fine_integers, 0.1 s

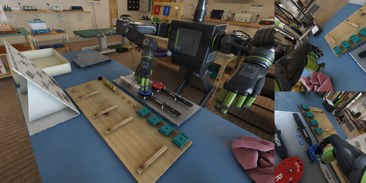R 455 27 64, 0 -1 -100, 84 55 0, 20, tips 15 28 124, 24 63 125, 6 62 125, -10 43 56, -22 42 51. L 479 392 181, 0 1 -100, -100 -1 0, 24, tips 15 -27 125, 24 -67 125, 6 -67 125, -10 -40 66, -21 -39 60. Base. Camera 906 456 440, -57 -62 -55, -76 65 4
45550,2686,6400,14901,27635,-73,1967,1501,2788,12401,2392,6270,12515,621,6240,12487,-1004,4332,5553,-2179,4164,5066,47884,39168,18062,-22262,22093,97,2418,1495,-2741,12474,2362,-6664,12539,604,-6655,12540,-979,-4018,6615,-2121,-3912,5970,0,0,0

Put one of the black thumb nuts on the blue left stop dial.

45511,2747,6400,20668,23585,-83,475,1615,4882,11703,2188,5271,12215,616,5379,12086,-1037,4277,5560,-2138,4163,5065,47897,39171,18060,-22271,22101,109,2427,1508,-2666,12445,2381,-6650,12462,603,-6686,12495,-986,-3952,6599,-2057,-3910,5934,-2,0,0
